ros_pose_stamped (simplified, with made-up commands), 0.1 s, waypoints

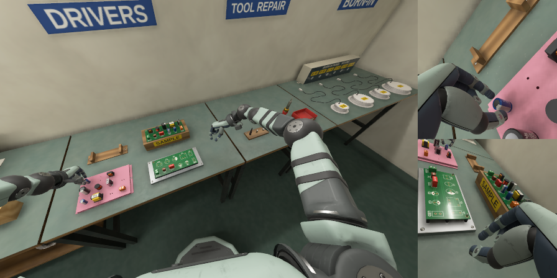R 599 -106 107, -32 30 -90, 48 87 12, 4, tips 13 27 104, 13 51 106, 6 37 62, -9 34 55. L 491 516 44, 0 0 -100, -96 -26 0, 12, tips 13 -22 104, 13 -56 105, 5 -36 62, -9 -34 55. Base. Camera 132 -10 650, 65 -10 -75, -14 -99 0
right_pose: {position: {x: 0.5986, y: -0.1061, z: 0.1075}, orientation: {x: -0.232, y: -0.946, z: -0.111, w: 0.196}}
right_gripper: {position: 0.0042}
right_thumb: {thumb_x: 0.0132, thumb_y: 0.0274, thumb_z: 0.1044}
right_index: {index_x: 0.0133, index_y: 0.0515, index_z: 0.1056}
right_middle: {middle_x: 0.0056, middle_y: 0.0369, middle_z: 0.0619}
right_ring: {ring_x: -0.0087, ring_y: 0.0337, ring_z: 0.0549}
left_pose: {position: {x: 0.4907, y: 0.5163, z: 0.0440}, orientation: {x: -0.795, y: 0.606, z: -0.001, w: 0.002}}
left_gripper: {position: 0.0120}
left_thumb: {thumb_x: 0.0129, thumb_y: -0.0217, thumb_z: 0.1042}
left_index: {index_x: 0.0127, index_y: -0.0563, index_z: 0.1055}
left_middle: {middle_x: 0.0055, middle_y: -0.0362, middle_z: 0.0624}
left_ring: {ring_x: -0.0086, ring_y: -0.0336, ring_z: 0.0551}
base: {forward: 0.0000, left: 0.0000, turn_left: 0.000}

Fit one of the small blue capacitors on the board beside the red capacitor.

right_pose: {position: {x: 0.5985, y: -0.1059, z: 0.1077}, orientation: {x: -0.232, y: -0.946, z: -0.111, w: 0.196}}
right_thumb: {thumb_x: 0.0133, thumb_y: 0.0272, thumb_z: 0.1045}
right_index: {index_x: 0.0132, index_y: 0.0516, index_z: 0.1056}
right_middle: {middle_x: 0.0056, middle_y: 0.0363, middle_z: 0.0616}
right_ring: {ring_x: -0.0087, ring_y: 0.0337, ring_z: 0.0550}
left_pose: {position: {x: 0.4907, y: 0.5163, z: 0.0360}, orientation: {x: -0.793, y: 0.609, z: -0.001, w: 0.003}}
left_gripper: {position: 0.0035}
left_thumb: {thumb_x: 0.0130, thumb_y: -0.0267, thumb_z: 0.1042}
left_index: {index_x: 0.0138, index_y: -0.0478, index_z: 0.1055}
left_middle: {middle_x: 0.0054, middle_y: -0.0362, middle_z: 0.0625}
left_ring: {ring_x: -0.0086, ring_y: -0.0340, ring_z: 0.0549}
base: {forward: 0.0001, left: 0.0004, turn_left: 0.000}
